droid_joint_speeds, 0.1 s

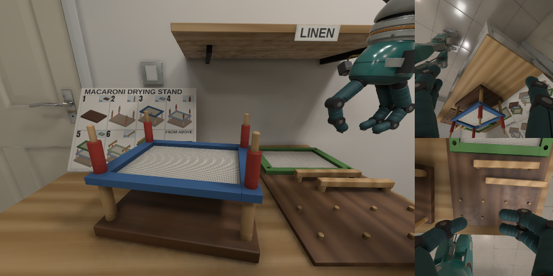R joints 59 112 -53 123 -75 74 -41, 331 -420 183, 6 2 -100, -34 -94 -4, 44, tips 0 -33 132, 12 28 131, -12 29 131. L joints 70 78 -38 96 -75 100 42, 455 323 254, 2 -24 -97, 100 10 0, 126, tips 0 75 145, 12 -74 147, -12 -74 147. Torso joints 481. Base. Head -25 18. Camera 193 -39 260, 86 -40 -30, -42 -91 0

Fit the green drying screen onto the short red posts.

[-0.25, 0.13, -0.24, -0.43, 0.12, -0.21, -0.38, 0.65, 0.000, -0.028, 0.011, 0.000, 0.000, 0.000, 0.000, -0.011, -0.003, 0.00, 0.00, 0.00, 0.00, 0.00, 0.00, 0.00, 0.00, 0.000, 0.000, 0.000, 0.000, 0.000, 0.000, 0.000, 0.000, 0.000, 0.000, 0.000, 0.000, 0.00, 0.00, 0.00]
